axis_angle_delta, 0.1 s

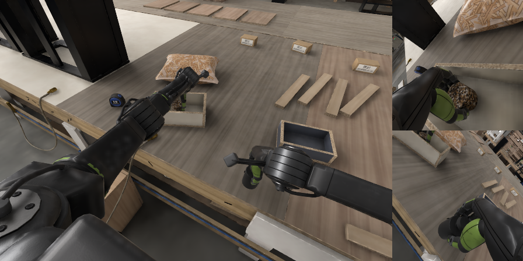R 434 36 126, 0 0 -100, 94 35 0, 42, tips 16 19 124, 21 76 125, 4 75 125, -12 69 122, -28 71 109. L 662 460 63, 0 1 -100, -34 -94 0, 57, tips 15 -12 124, 21 -84 125, 4 -83 125, -12 -77 122, -27 -79 109. Camera 94 41 613, 60 34 -72, 49 -87 0

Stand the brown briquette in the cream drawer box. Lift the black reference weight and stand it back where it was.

right position: 0.0 0.0 0.3; rotation: 0.91 -0.42 -0.04 0.1; gripper: 2.7; thumb: 0.3 3.0 -0.8; index: -0.1 -1.9 -0.4; middle: 0.1 -1.1 -0.3; ring: 0.0 0.0 0.0; little: 0.0 0.0 0.0
left position: -0.1 0.0 0.0; gripper: 7.2; thumb: 0.0 0.9 0.0; index: 0.0 -0.7 0.0; middle: 0.0 -0.6 0.0; ring: 0.0 -1.2 0.0; little: 0.0 -1.1 0.0
